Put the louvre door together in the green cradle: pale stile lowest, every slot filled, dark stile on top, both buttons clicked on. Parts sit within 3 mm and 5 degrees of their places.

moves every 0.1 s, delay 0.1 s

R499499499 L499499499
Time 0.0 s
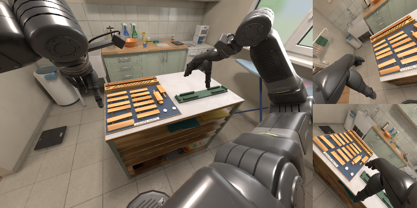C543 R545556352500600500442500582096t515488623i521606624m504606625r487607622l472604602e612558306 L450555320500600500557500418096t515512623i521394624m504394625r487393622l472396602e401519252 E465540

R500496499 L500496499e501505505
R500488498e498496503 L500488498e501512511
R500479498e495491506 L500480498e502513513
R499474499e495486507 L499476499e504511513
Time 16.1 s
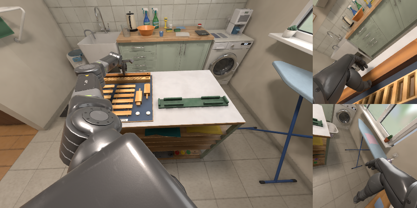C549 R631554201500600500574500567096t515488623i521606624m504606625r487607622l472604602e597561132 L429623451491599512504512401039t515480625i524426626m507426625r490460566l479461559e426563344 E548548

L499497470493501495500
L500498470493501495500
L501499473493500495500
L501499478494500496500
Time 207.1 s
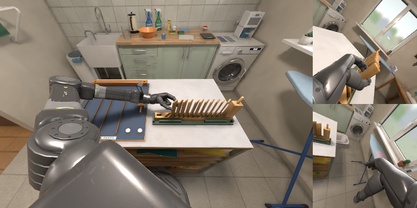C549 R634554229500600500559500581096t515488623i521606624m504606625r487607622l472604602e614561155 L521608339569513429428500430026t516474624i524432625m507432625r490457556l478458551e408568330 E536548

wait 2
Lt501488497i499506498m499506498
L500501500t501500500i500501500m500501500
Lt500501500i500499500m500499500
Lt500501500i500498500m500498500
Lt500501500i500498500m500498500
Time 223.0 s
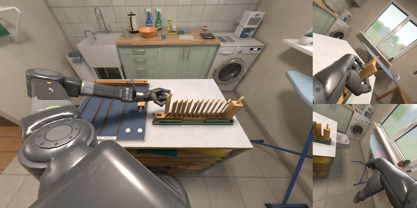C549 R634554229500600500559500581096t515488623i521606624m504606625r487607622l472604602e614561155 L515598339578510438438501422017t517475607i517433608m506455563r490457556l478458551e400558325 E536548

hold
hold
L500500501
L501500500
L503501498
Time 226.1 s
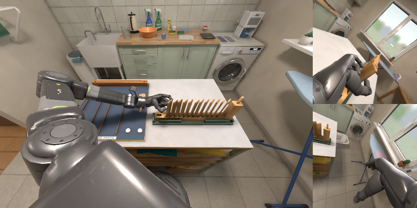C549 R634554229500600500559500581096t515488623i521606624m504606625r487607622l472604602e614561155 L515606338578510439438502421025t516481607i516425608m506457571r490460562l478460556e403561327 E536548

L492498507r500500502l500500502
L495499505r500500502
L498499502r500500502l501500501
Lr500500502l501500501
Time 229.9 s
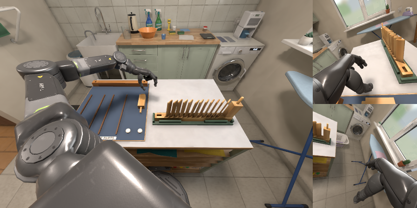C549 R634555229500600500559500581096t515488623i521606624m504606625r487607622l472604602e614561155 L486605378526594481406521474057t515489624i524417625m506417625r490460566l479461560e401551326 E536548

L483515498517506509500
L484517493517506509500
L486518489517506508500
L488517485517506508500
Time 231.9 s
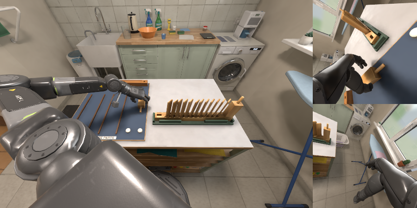C549 R634554229500600500559500581096t515488623i521606624m504606625r487607622l472604602e615561155 L473625363500594534400499502057t515489624i524417625m506417625r490460566l479461560e388553311 E536548

L501515501
L501513500
L501508500
hold
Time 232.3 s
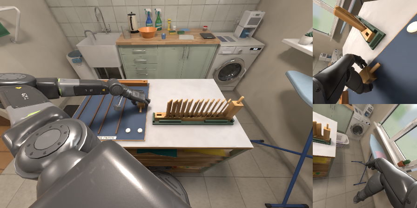C549 R634554229500600500559500581096t515488623i521606624m504606625r487607622l472604602e615561155 L473631363500594534400499502057t515489624i524417625m506417625r490460566l479461560e389553312 E536548

L500500501
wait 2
Lt500495500i500505500m500505500
hold
Lt500495500i500505500m500505500
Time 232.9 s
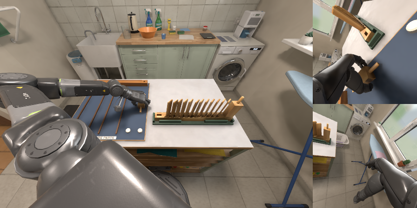C549 R634554229500600500559500581096t515488623i521606624m504606625r487607622l472604602e615561155 L473631363500594534400499502053t515487624i524420626m506419625r490460566l479461560e389553312 E536548

Lt500496500i500505500m501505500
Lt500496500i500505500m501505500
Lt500496500i500505500m500505500
Lt500496500i500505500m500505500
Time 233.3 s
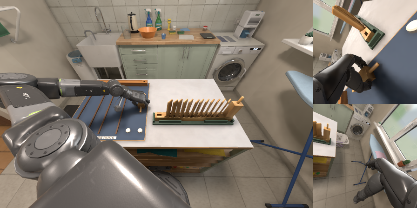C549 R634554229500600500559500581096t515488623i521606624m504606625r487607622l472604602e615561155 L473631363500594534400499502042t515483624i524426626m507425625r490460566l479461560e389553312 E536548

Li500502500m500502500
Lt501487498i499506499m500505499r500500498l500500498
Lt502478495i499509498m499508497r500500497
L500494500t502476494i499511497m499510496l501500497
L500485501t502476494i499513497m499512496r500500497
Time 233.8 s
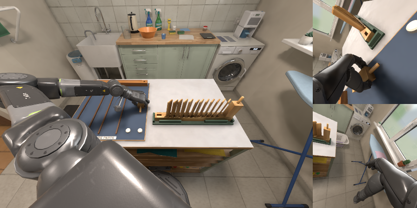C549 R634554229500600500559500581096t515488623i521606624m504606625r487607622l472604602e615561155 L473631363500594534400499502039t515481624i524427626m506427625r490460564l478461558e389553312 E536548

L502478501496500500500r500500497l501499498
L506476501490500500500l501500498
L509477501484500500500t501477494r500500497l500500498
L512478501481500500500
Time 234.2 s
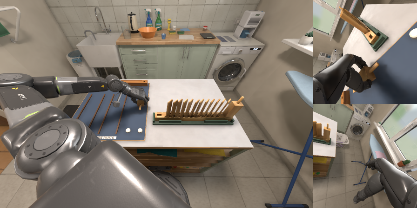C549 R634554229500600500559500581096t515488623i521606624m504606625r487607622l472604602e615561155 L474623363500597526400500501038t516481624i524427625m506427625r490460561l479460555e390553313 E536548

L513479502480500500500r500499497l500500498
L514479502479500500500
L514479502479500500500r500499498l500499498
L515479502479500500500e521494523
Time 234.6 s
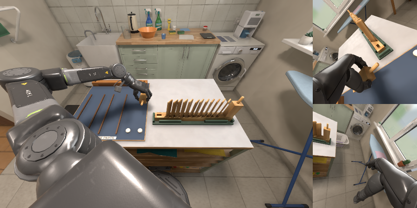C549 R634554229500600500559500581096t515488623i521606624m504606625r487607622l472604602e615561155 L479615362500600498400500502038t515481624i524427625m506427625r490459558l479460553e396552321 E536548

L515480502480500500500e522492524
L515482502480500501500r500499499l500499499
L515483501480500501500
L516483499479500501500
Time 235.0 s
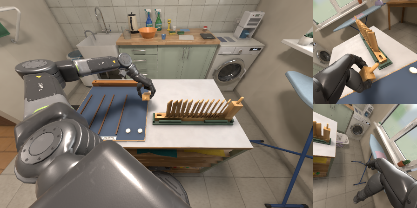C549 R634555229500600500559500581096t515488623i521606624m504606625r487607622l472604602e614561155 L485608362499595470400500502038t515481624i524427625m506427625r490458557l478459552e406550330 E536548

L516483498479500500500r499499499
L516484498480500500500
L516485497480500500500
L516486495480500500500
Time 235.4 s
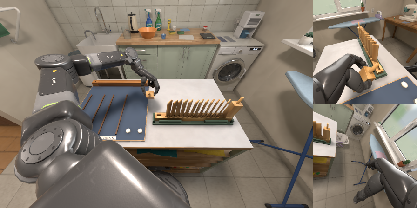C549 R634554229500600500559500581096t515488623i521606624m504606625r487607622l472604602e614561155 L491601360499583445400500502038t515481624i524427625m506427625r490457556l478458551e415550336 E536548

L516487492479500500500
L516489490479500501500
L515491487479500501500
L513495485480500500500
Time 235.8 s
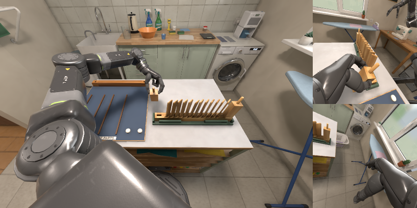C549 R634554229500600500559500581096t515488623i521606624m504606625r487607622l472604602e614561155 L497596355499564423400500502038t515481624i524427625m506427625r490457556l478458551e423552340 E536548

L511498482480500500500
L509502479480500500500
L506505477483500500500
L504508475489500500500
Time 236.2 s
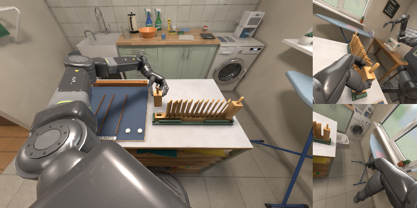C549 R634554229500600500559500581096t515488623i521606624m504606625r487607622l472604602e614561155 L501595347498541409400500502038t515481624i524427625m506427625r490457556l478458551e426556341 E536548

L502507480495500500500
L500503489
hold
hold
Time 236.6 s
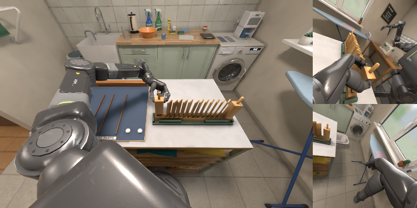C549 R634554229500600500559500581096t515488623i521606624m504606625r487607622l472604602e614561155 L502597341498534406400500502038t515481624i524427625m506427625r490457556l478458551e424557341 E536548

L500500500
hold
L500500500500500501500
L501501500500499502500
L501503500
L500505500e502497501
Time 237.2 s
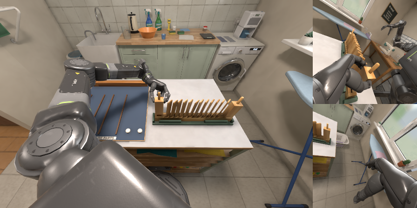C549 R634554229500600500559500581096t515488623i521606624m504606625r487607622l472604602e614561155 L502597341498534406400499501038t515481624i524427625m506427625r490457556l478458551e424557341 E536548

L500509500e504500502
L500513500
L500516500
L499515500
